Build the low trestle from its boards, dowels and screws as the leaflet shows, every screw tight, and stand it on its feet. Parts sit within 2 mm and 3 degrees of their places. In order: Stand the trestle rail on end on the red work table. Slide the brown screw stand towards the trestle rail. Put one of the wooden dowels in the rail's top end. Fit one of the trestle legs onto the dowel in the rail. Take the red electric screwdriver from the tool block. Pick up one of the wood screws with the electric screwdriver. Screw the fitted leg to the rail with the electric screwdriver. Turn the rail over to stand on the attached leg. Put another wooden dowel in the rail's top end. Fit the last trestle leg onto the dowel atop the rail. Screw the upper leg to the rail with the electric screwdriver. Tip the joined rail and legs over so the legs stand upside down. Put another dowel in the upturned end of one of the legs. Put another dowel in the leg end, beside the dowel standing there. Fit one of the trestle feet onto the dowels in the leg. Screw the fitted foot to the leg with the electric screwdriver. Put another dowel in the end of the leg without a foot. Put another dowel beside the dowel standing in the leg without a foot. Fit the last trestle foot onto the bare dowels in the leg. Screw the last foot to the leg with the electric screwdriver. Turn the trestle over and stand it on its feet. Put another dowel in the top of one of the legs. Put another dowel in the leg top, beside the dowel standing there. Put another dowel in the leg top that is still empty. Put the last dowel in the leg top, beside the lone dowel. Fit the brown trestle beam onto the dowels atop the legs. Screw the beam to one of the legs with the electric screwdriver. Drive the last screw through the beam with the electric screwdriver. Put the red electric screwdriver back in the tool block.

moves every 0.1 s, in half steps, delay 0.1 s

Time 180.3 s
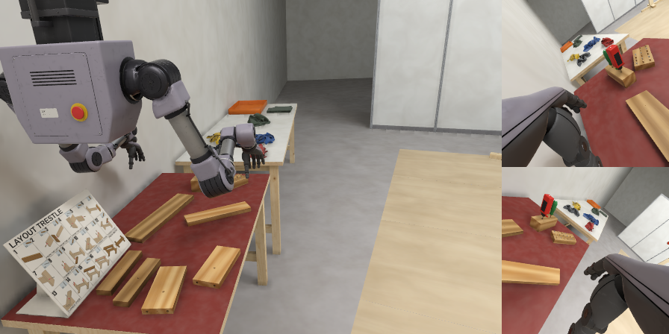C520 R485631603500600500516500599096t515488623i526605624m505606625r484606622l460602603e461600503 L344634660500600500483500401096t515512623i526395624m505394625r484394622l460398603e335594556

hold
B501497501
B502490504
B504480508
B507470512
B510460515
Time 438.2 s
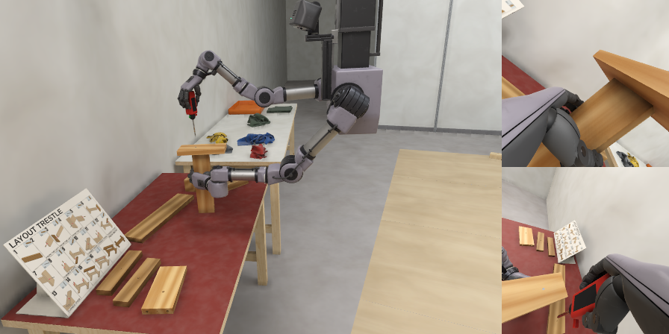C520 R421568665499600503421501439033t498522622i522567625m505573625r486580622l468567609e505562669 L428644643505504600600501494073t515494624i525407625m505406625r485406622l462405607e528623581

R503540603500516500500 Li500530499m501515499r499507500l488501498
R507542604500516500500 Li500530499m501515499r499507500l488501498
R513542602500516500500 Li500530499m501515499r499507500l488501498
R516542598500516500500 Li500530498m501515498r499508500l488501498
R521544601500518500500 Li500530498m501515498r499508501l488501498
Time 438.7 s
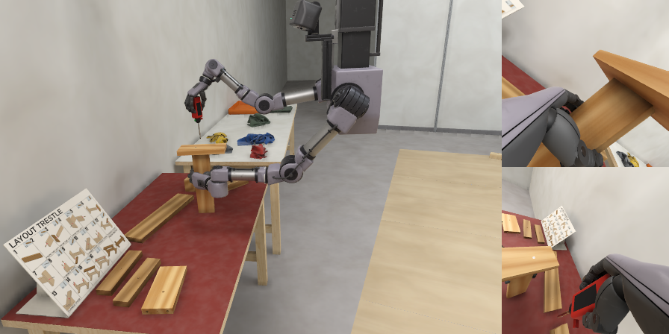C520 R423579691499600502413500451033t498522622i522567624m505573625r486580622l468567609e506573684 L428644643505505600600501494073t515494624i525407625m505406626r485406622l462405607e528623581

R524544597498516501500 Li500530498m501515498r499508501l488501498
R527544599500516500500 Li500530499m501515499r499508501l487501498
R528542596500516500500t512544483r501493499 Li500530499m501515499r499507500l487501498
R530542595500516500500 Li500530499m501515499r499507500l487501498
R533544599499516498500 Li500530498m501515498r499507500l487501498
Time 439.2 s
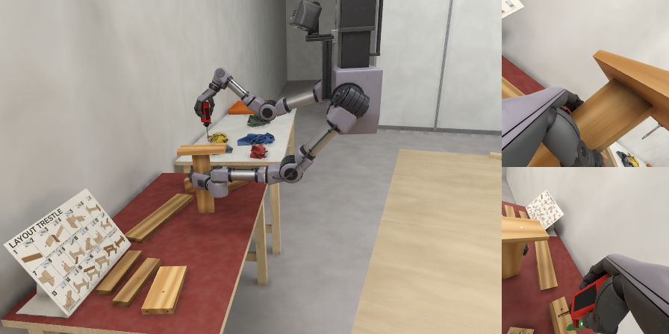C520 R430590716499600501406500465033t497522622i522566624m505573625r486580622l468567609e513585699 L428644643505505600600501494073t515494624i525407625m505406626r485406622l462405607e528623581

R532542595499516498500 Li500530498m501515498r499508500l487501498
R535542596500516500500 Li500531498m501515498r499508501l487501498
R535542592500514500500 Li500530499m501515499r499508501l487501498
R530536578500512500500 Li500530499m501515499r499508501l487501498
R523528564500512500500 Li500530499m501515499r499507500l487501498
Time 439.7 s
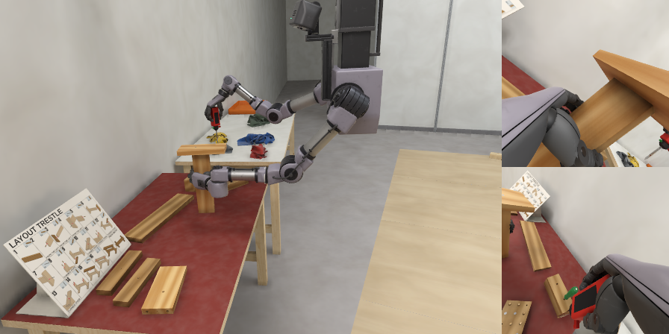C520 R439602740500600500403500477032t496521621i522565624m505573625r486579622l468567609e523593715 L428644643505505600600501494073t515494624i525407625m505406625r485406622l462405607e528623581

R516518545501508502500 Lt505448485i500530498m501515498r499507500l487501498
R509510526501504502500 Li500531498m501515498r499507500l487501498
R504502511 Li500531498m501515498r499508501l487501498
Li500530499m501515499r499508501l487501498
R500498500 Li500530499m501515499r499508501l487501498
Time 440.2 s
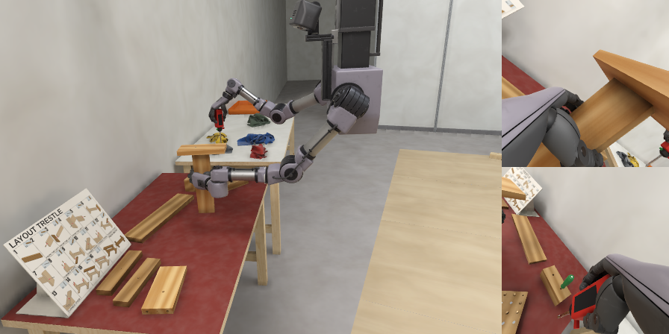C520 R442606749499600500402499482032t496521621i522565624m505573625r486579622l468567609e528595722 L428644643506505600600501494073t515494624i525407625m505406625r485406622l462405607e528623581

Li500530498m501515498r499507500l487501498
Li500530498m501515498r499507500l487501498
L498498501i500530498m501515498r499507500l487501498
R498482501 L500482500i500530499m501515499r499508500l487501498
R496460501 L500458500i500530499m501515499r499508500l487501498
R494432502 L500440489494502500500i500530499m501515499r499508501l487501498
R492410503 L503438473484502502500i500530498m501515498r499508501l487501498
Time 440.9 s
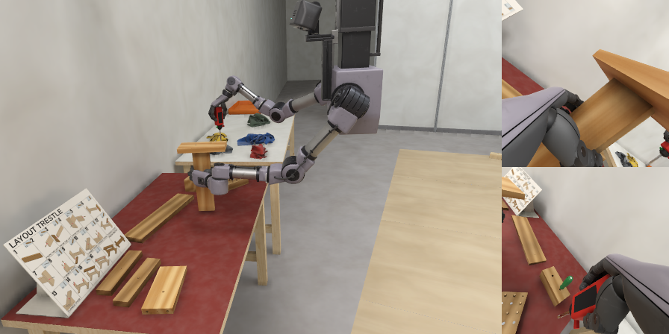C520 R442601749500600500402500482032t496521621i522565624m505573625r486579622l468567609e527593722 L429639642506505600600501494073t514494624i525407625m505406626r485406621l462405607e530624581

R492398503501502502500 L510464452473500501500i500530498m501515498r499508501l487501498
R492398503 L517492441467500501500t507448485i500530498m501515498r499508500l487501498
R493406505501502504500 L521512435462500501500i500530499m501515499r499508500l487501498
R491418505502502506500 L523514434462500501500i500530499m501515499r499508500l487501498
R493440505 L525518434460500502500i500530499m501515499r499508501l487501498
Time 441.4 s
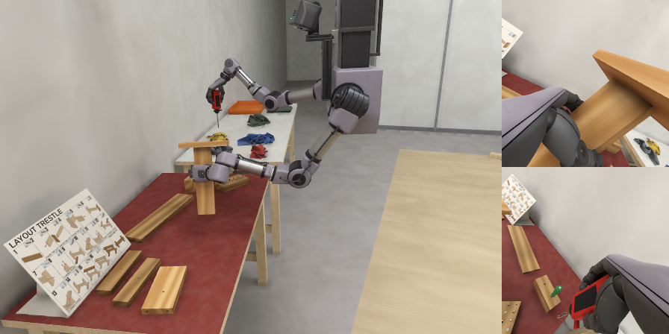C520 R440577750498600500401498484032t496521621i522565624m505573625r486579622l468567609e519577720 L433636629506532595600500494073t515494624i525407625m505406625r485406621l462405607e535628579

R494460502501500504500 L525520434461498499500i500530498m501515498r499508501l487501498
R496480501 L525518434461498499500i500531498m501515498r499508501l487501498
Rt515545483r501494500 L527518433461498497500i500531498m501515498r499507500l487501498
L528514435461500497500i500530499m501515499r499507500l487501498
L528512437462500495500i500530499m501515499r499507500l487501498
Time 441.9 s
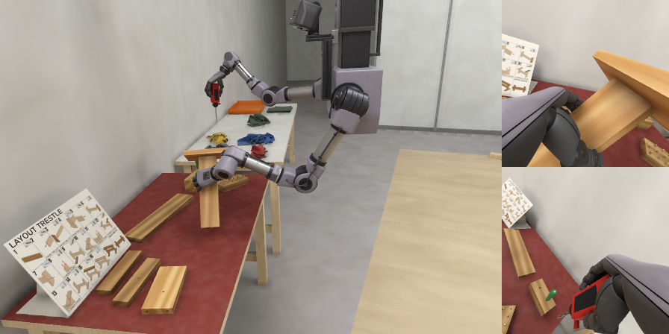C520 R439570751496600501401496484032t496521621i522565624m505573625r486580622l468567609e517570720 L440642610505563578600496497073t516494624i525407625m505406625r485406622l462405607e541632575

L527506439462498495500i500530498m501515498r499508501l487501498
L527504439462498495500i500531498m501515498r499508501l487501498
L527502439462498495500i500531498m501515498r499508501l487501498
L529502439461498493500i500530498m501515498r499507500l487501498
L530500440461496493500t505448485i500530498m501515498r499507500l487501498
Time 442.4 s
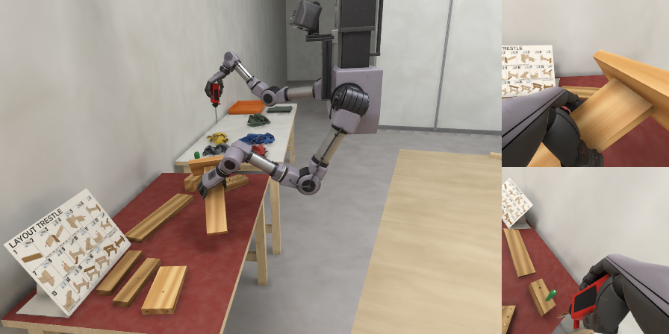C520 R439570751495600501401496484033t496521621i522565624m505573625r486580622l468567609e517570720 L448645593506585553600491502073t516494624i525407625m505406625r485406622l462405607e544634574

L528500441461496493500i500530499m501515499r499507500l487501498
L530498440461496493500i500530499m501514499r499508501l487501498
L530498440461496493500i501530499m501514499r499508501l487501498
L527496446463496492500t504448485i500531498m501515498r499508501l487501498
L522498456469498492500i500531498m501515498r499507500l487501498
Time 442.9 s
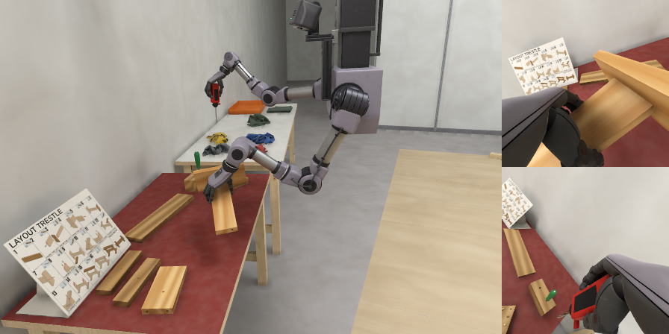C520 R439570751495600501401496484033t496521621i522565624m505573625r486580622l468567609e517570720 L456646577510597522599487511073t516494624i525406625m505406625r485406622l462405607e545634576

L514496469479500495500i500531498m501515498r499507500l487501498
L510498480486500497500i501531498m501515498r499507500l487501498
L504498488491500499500i501531499m501515499r499508501l487501498
Li501531499m501515499r499508501l487501498
Li501531498m501514498r499508501l487501498
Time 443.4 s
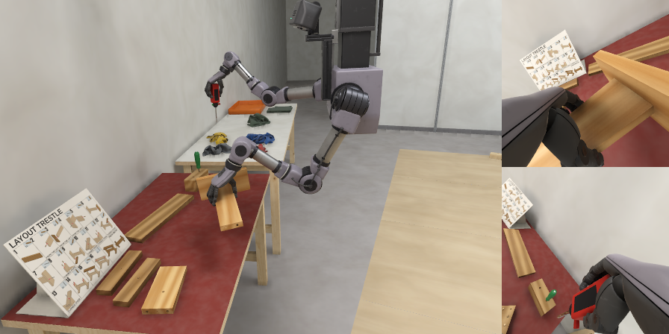C520 R439570751495600501401496484033t496521621i522565624m505573625r486580622l468567609e517570720 L460646570513599507598486515073t516494624i525406625m505406625r485406622l462405607e546635578

L498496501502500499500i501531498m501515499r499507500l487501498
Li501531498m501515499r499507500l487501498
Li501531498m501515498r499507500l487501498
Li501531498m501515498r499508501l487501498 B501499492
Lt503448485i501531498m501515498r499508501l487501498 B502498477
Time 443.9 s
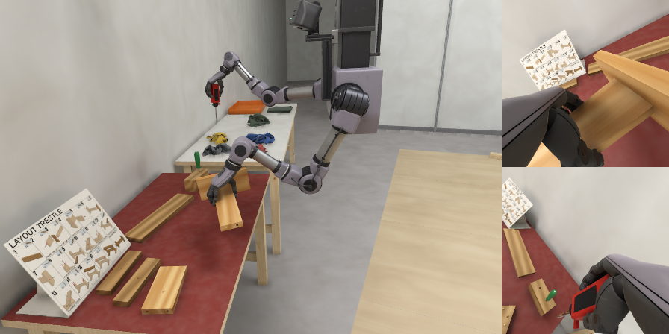C520 R439570751495600501401496484033t496521621i522565624m505573625r486580622l468567609e517570720 L460646570514599507598485515073t516494624i525406625m505407625r485406621l462405607e546634578

L497496503i501530499m501514499r499508501l487501498 B503496459
Li501530499m501514499r499507500l488501498 B504495444
R501496502 Li501530498m501515498r499507500l488501498 B504494436
Li501531498m501515498r499507500l488502498 B505494435
Li501531498m501515498r499508501l488502498 B504495441
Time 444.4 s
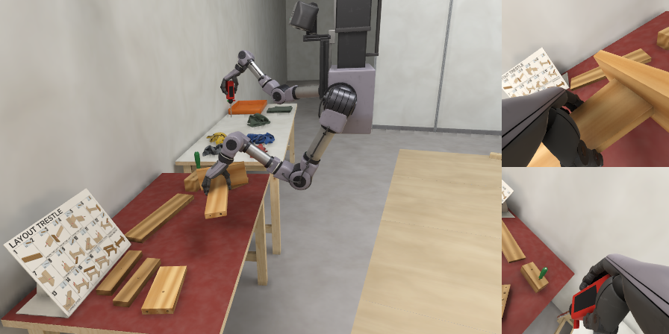C520 R463570778495600502400495501033t496521622i522565624m505573625r486579622l468567609e532570733 L451646597515599505599485497073t515494624i525406625m505406625r485406621l462405607e538634588

Li501530499m501515499r499508501l488502498 B503496455
Li501530499m501515499r499508501l487502498 B502497471
Li501530498m501515498r499508500l487502498 B501499486
Li501531498m501515498r499507500l487502498 B502499485
Li501531498m501515498r499508500l487502498 B503499470
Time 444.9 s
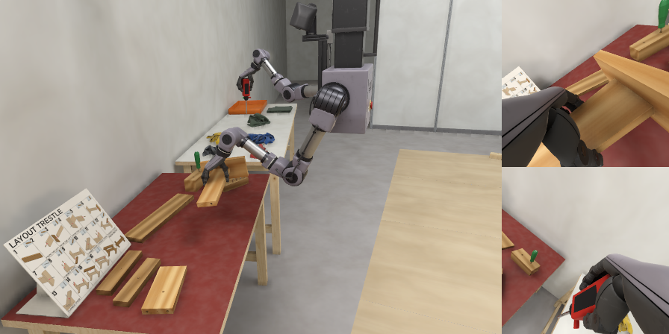C520 R482570795496600502401495514033t496521622i522565624m505573625r486579622l468567609e548571743 L448646617515599503598485485073t515494624i525407625m505406625r485406622l462405607e533634599

Rt516545483m500484495r501493499 Li501530499m501515499r499508501l487502498 B505497452
Li501530499m501515499r499508501l487502498 B505496440
Li501530498m501515498r499508501l487502498 B506495434
Li501530498m501515498r499508500l487502498 B506496438
Li501530498m501515498r499508500l487502498 B505497446
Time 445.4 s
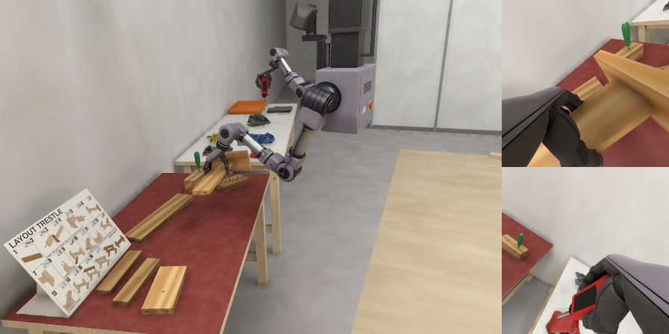C520 R515570816496600503405495532033t497521622i522565624m505572625r486579622l468567609e567571751 L448646647516599500593485467073t515494624i525407625m505406625r485406622l462405607e528634611

Li501530499m501515499r499508500l487502498 B504498461
Li501530499m501514499r499508501l487502498 B502499479
Li501530499m501514499r499508501l487502498 B501499488
Li501530498m501515498r499508501l487502498 B502499480
Li501531498m501515498r499508500l487502498 B504499462
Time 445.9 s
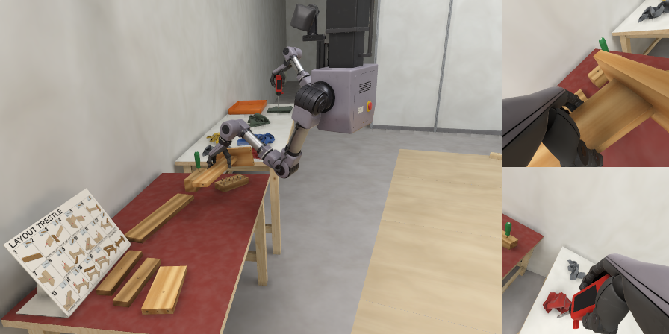C520 R534570824496600503409495542033t497521622i522565624m505572625r486579622l468567609e581571755 L450646663515599498589485457073t515494624i525406625m505406626r485406622l462405607e526634622

Li501530498m501515498r499508500l487502498 B506498446
Lt505448486i501530499m501515499r499508500l487502498 B507497437
Li501530499m501514499r499508501l487502498 B508497434
Li501530498m501514498r499508501l487502498 B507498439
Li501530498m501515498r499508501l487502498 B506498450
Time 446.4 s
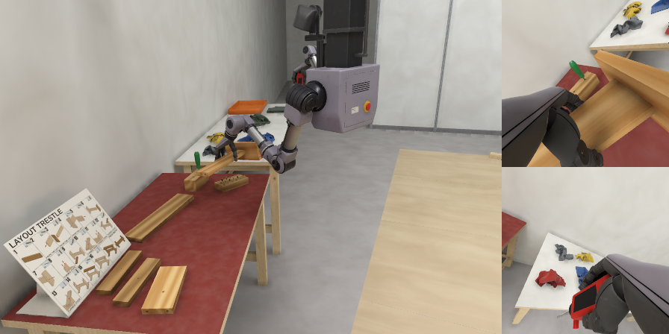C520 R573570835497600504420495559033t497521622i522565624m505572625r486579622l468567609e603571758 L458646695515599495579485440073t515494624i525406625m505406625r485406622l462405607e524634636

Li501530498m501515498r499508500l487502498 B503499468
Li501530498m501515498r499507500l487502498
Li501530499m501514499r499507500l487502498
Li501530499m501514499r499508501l487502498
Rt514545483i498479491r501494500 Li501530498m501514498r499508501l487502498
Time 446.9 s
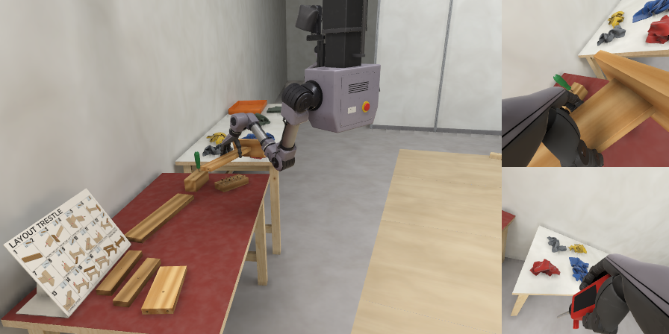C520 R589570837497600504424495565033t497521622i522565624m505572625r486579622l468567609e615571757 L463646705514599494574485434073t516494624i525407625m505407625r485406621l462405607e524634645

Li501530498m501515498r499508501l487502498
Li501530498m501515498r499507500l487502498
Li501530498m501514499r499507500l487502498
Li501530499m501514499r499507500l487502498
Li501530499m501514499r499508501l487502498
Li501530498m501514498r499508501l487502498
Lt504448485i501530498m501515498r499508501l487502498
R500502500 L498502501i501530498m501515498r499507500l487502498
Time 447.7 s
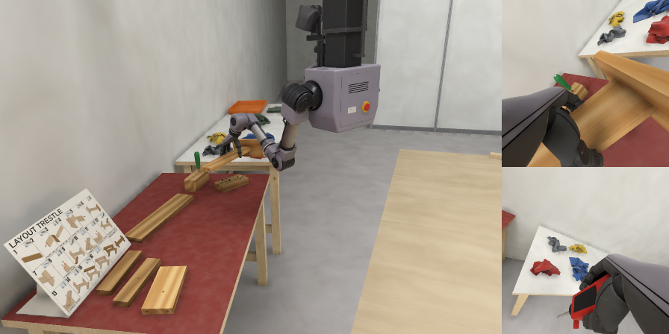C520 R589570837498600504424496565033t497521622i522565624m505572625r486579622l468567609e615570757 L463646705514599494574485434073t516494624i525407625m505406625r485406622l462405607e524634644

R500516500e500518500 L498516501i501530499m501514499r499507500l487502498e498518501
R500532500e498532501 L500530500i501530499m501514499r499507500l487502498e499534503
R500536500e498534501 L500532500i501530499m501514499r499508501l487502498e499540504
R499520503e498522501 L499520503i501530498m501515498r499508501l487502498e499526504
R499506503 Li501530498m501515498r499508501l487502498
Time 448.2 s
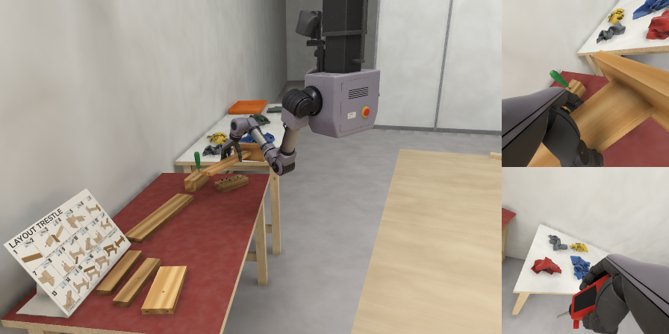C520 R589576837498600504424496565033t497521622i522565624m505572625r486579622l468567609e615576757 L463652705514599494574485434073t516494624i525406625m505406625r485406622l462405607e524640644

L499498503i501530498m501515498r499507500l487502498
Li501530499m501514499r499507500l487502498
Li501530499m501514499r499507500l487502498
Li501530499m501514499r499508501l487502498
R500504500 L497496497498500501500t503448485i501530498m501515498r499508501l487502498
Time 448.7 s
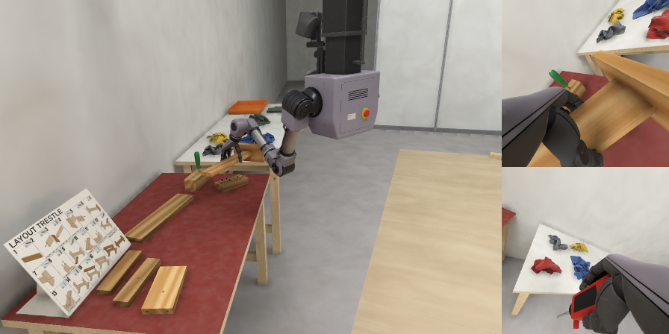C520 R589577837498600504424496565033t497521622i522565624m505572625r486579622l468567609e615577757 L463653705514599494574485434073t516494624i525406625m505406625r485406621l462405607e524641644

R499524498499500498500 L493496488493498505500i501530498m501515498r499508501l487502498
R498550494497498497500 L489494474485498512500i501530498m501515498r499507500l487502498
R500574494495498498500 L484492461478496516500i501530499m501515499r499507500l487502498
R502588493495498498500 L479492452473496518500i501530499m501514499r499507500l487502498
R500596494 L478492451471494521500i501530499m501514499r499508501l487502498
